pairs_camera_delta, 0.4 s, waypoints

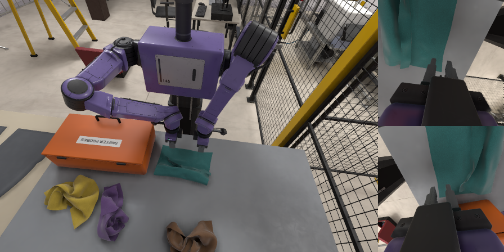R -81 88 880, -4 62 78, -15 77 -62, 25. L 62 107 873, -4 62 79, 14 -77 62, 26. Base. Camera 1657, 4 -62 -78

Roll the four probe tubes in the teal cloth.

R: position x=-1 y=+29 z=+37 | L: position x=-2 y=+32 z=+34 rotation rx=-0.5 ry=+0.1 rz=+0.5 | base forward=+0 left=+0 turn_left=+0.0
